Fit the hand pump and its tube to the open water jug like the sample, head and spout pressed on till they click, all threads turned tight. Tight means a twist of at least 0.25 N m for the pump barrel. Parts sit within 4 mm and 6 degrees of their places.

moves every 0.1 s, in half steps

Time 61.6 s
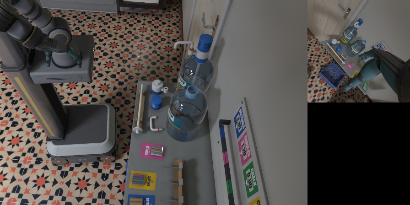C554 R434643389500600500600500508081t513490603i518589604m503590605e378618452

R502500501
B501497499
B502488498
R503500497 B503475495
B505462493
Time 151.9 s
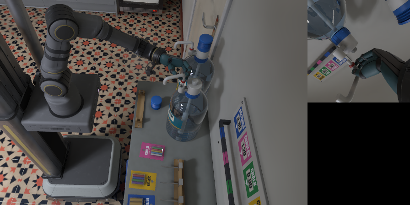C554 R535657391527494404596493527007t513529604i520549605m504548604e437615404

R501504498t501519493i498490496m500492497
hold
hold
R499504497499500502500
R499508497498502504500
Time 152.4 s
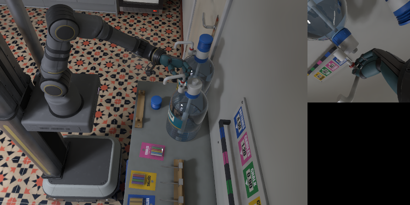C554 R535658391527494404596494527007t512529604i520549605m505549605e437615404

R499510497498502505500
R501510498499502506500
R500508500
hold
hold
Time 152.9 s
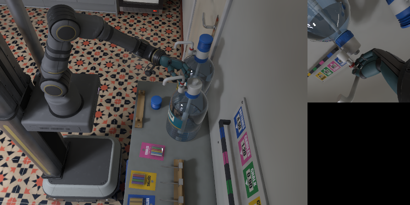C554 R534660391526494404596497526007t512529604i520549605m505549605e438615404

R501500498
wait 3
R501500498497500497500
R501500498496498494500
R501502498
R501504498
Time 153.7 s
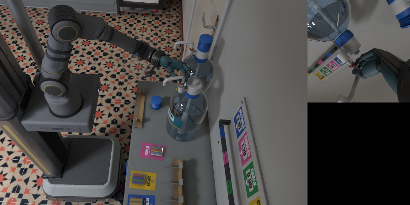C554 R534660391527492404596495527007t512529604i520549605m505549605e439616404

R501506498t503518493m500491495
R501506498
R500508500
R500508500
hold
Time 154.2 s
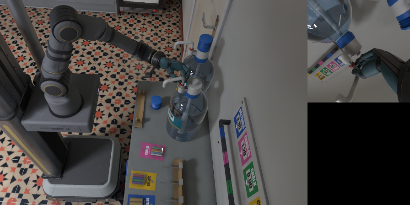C554 R534661391527492404596494527007t513529604i520549605m506548605e439616404

hold
hold
R501500498
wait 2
R501504498t503527487i497485494m499488494
R501508498t504531484i497483492m498486492
R501512498t504532483i496482492m498485492
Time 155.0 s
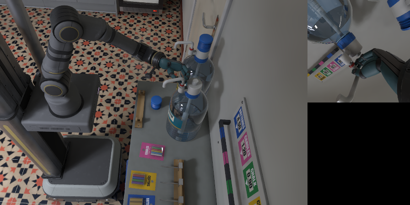C554 R534662391527492404596494527006t513529604i520548605m507548605e440616404

R501512498
R499514497i492483492
R496512498
R498512499
R501512498
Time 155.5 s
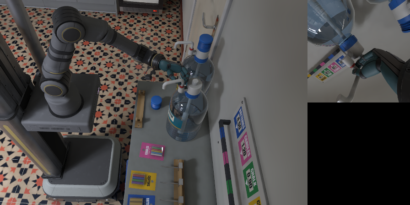C554 R534664391527492404596494527006t512530604i517548605m506548605e441617404

R501516498t507532483i500483492
R501518498
R501522498
R501524498
Rt506532483i496484493
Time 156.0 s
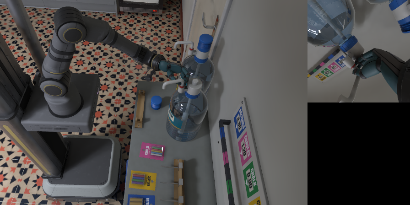C554 R534665391527491404596493528006t511530604i521548605m506548605e443617404

hold
hold
hold
R501518498
R501510498
R501504498
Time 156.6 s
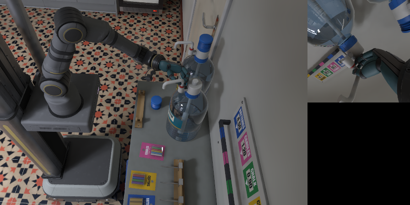C554 R534665391527490404596492528005t511530604i523547605m506548605e443617404

R499500497
R499498497
R499496497
hold
hold
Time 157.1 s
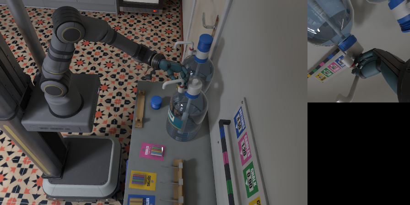C554 R534664391527492404596494527006t513529604i525547605m507548605e441617404

hold
R499496497
hold
R499494497
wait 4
Rt500518493i495492497m498492496
R499498497t499500500i499500500m500499500
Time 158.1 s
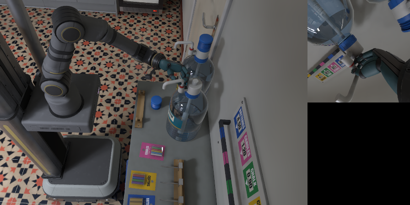C554 R534664391527492404596494527006t514529604i525548605m506548605e441616404

Rt500499500i500501500m500501500
R501496498t500499500i501501500m501501500
Rt499499499i501501499m500502499
R500500500t499498499i500502499m500502499
R496502514t499492500i499509500m500508500
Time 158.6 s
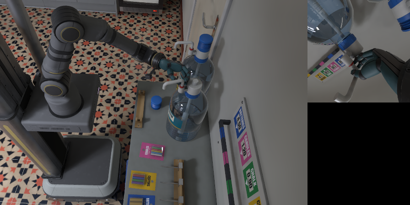C554 R534663391527492404596494527013t514526604i526551605m507551604e441616404

R493500530503502499500t499487500i498513500m499513501
R491496544512504499500t499484500i498516500m499517500
R494492548522506499500t499483500i497516500m499518500
R500488539533508500500t499483500i498517500m499518500
R506486525540510498500i497512500
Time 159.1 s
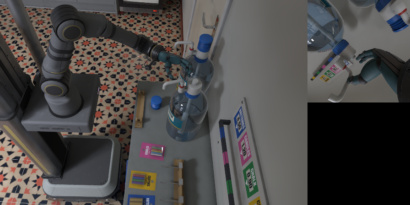C554 R533662399524501403597491524056t513505605i523573605m506574605e440616406

R511486509545512498500m500506500
R515488500547514499500
R515488496547514499500i499501500
R517488492547514497500
R517488492547512497500
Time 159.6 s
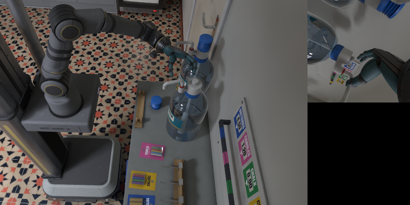C554 R535661400515531406598485511069t512498604i520580605m506580605e439616405

R518488490547512497500
R517488488547512497500
R517488488547512497500
R517490488547512497500
R517490488547512497500
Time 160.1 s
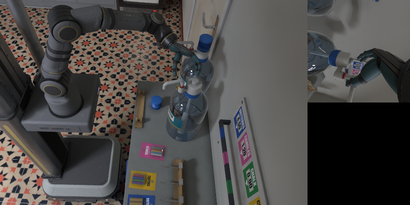C554 R538660398508560420598482497069t512498604i520580605m506580605e439616403

R517492486547514497500
R517492486547514497500
R517492486547514499500
R517492486547512499500
R516492485547512497500
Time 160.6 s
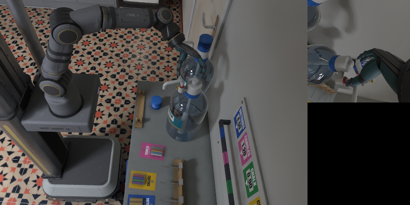C554 R541659397502582443597485482069t512498604i520580605m506580605e440616401

R516494485547512497500e509504475
R516496485547512497500
R516498483547512497500
R516498483547512497500
R516500485545512498500
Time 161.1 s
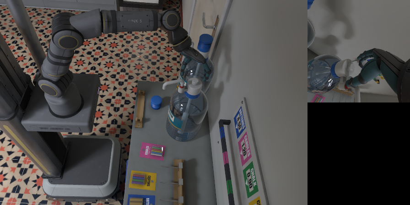C554 R545659395500597476595492469069t512498604i520580605m506580605e442617397

R515508487542512499500
R512516488538510499500
R509530489531508499500
R507542490522506499500
R504546495513504499500
